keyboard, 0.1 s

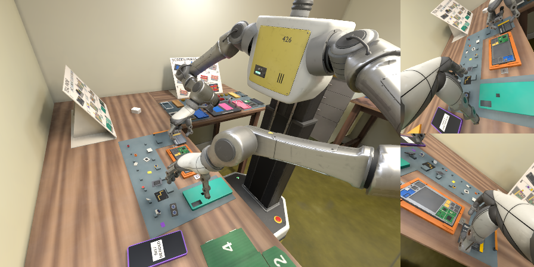R -55 481 706, 2 100 -6, -87 -1 -50, 31, tips 14 18 124, 16 84 125, 7 47 80, -11 43 71. L 4 435 389, 0 100 0, 87 0 -50, 104, tips 9 10 133, 25 -112 135, 6 -113 135, -11 -113 131. Base. Camera 528, 4 54 84, 100 -7 0

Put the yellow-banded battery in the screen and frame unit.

R> a5 f1 w10 i1 j1 z5
